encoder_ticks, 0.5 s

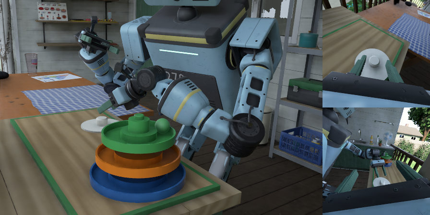R joints 14 43 53 143 -46 71 -54, 293 -265 264, 33 94 -7, 89 -28 37, 110. L joints 80 21 -59 119 -118 63 -3, 424 -92 81, 11 -81 -58, -99 -13 -1, 56. Torso joints 358. Camera 1124 703 381, -75 -61 -27, -64 77 4
2206,2534,2650,3680,1530,2853,1432,110,2960,2286,1375,3399,708,2764,2020,56,358

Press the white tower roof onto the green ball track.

2207,2535,2651,3681,1531,2852,1433,110,2940,2266,1339,3352,678,2725,1998,56,358
